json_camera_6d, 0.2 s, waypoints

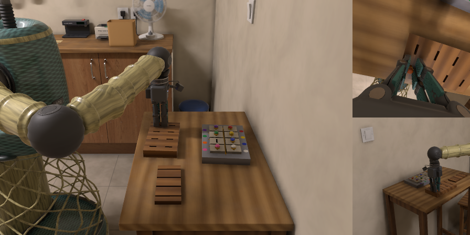R -57 11 1153, 1 90 44, -6 44 -89, 14. Camera 571, 0 -89 -45
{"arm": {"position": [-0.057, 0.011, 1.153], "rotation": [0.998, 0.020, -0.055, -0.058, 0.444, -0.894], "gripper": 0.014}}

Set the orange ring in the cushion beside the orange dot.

{"arm": {"position": [-0.057, -0.010, 1.142], "rotation": [0.998, 0.020, -0.056, -0.059, 0.444, -0.894], "gripper": 0.009}}
